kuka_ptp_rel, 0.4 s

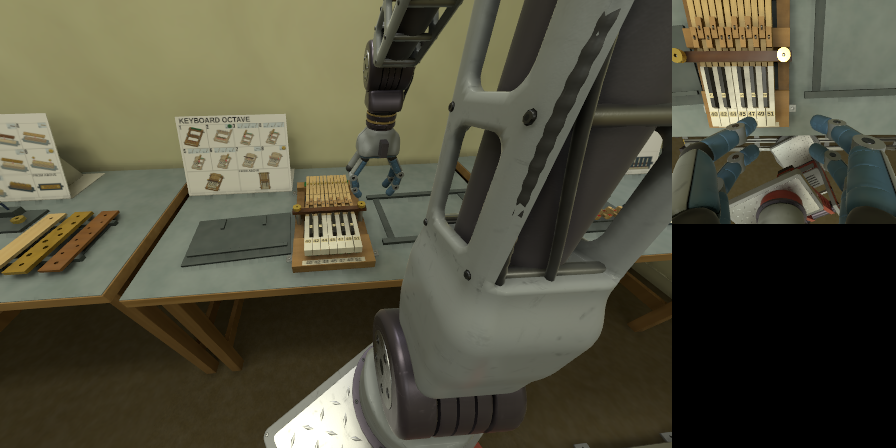R joints 32 4 122 0 55 88, 628 -209 229, -1 0 -100, -49 -87 0, 59, tips 18 -38 147, 18 37 147, -18 37 147, -18 -38 147. Torso joints 385. Base. Head -35 43. Camera 289 142 542, 60 -42 -68, -58 -82 0

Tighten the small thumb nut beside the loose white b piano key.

END
